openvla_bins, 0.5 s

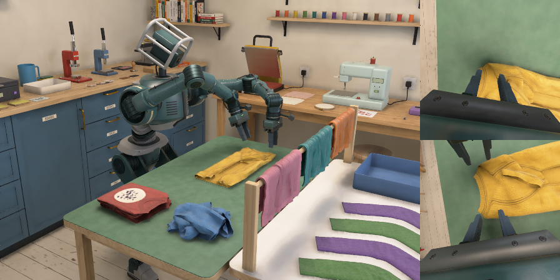R 176 -14 2098, 37 93 8, -53 27 -80, 36. L 297 18 2031, 4 95 31, -52 28 -80, 36. Base. Camera 1534, 0 -94 -33

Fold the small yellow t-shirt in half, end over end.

129 131 131 128 129 127 91 129 130 129 128 129 129 91 128 128 128
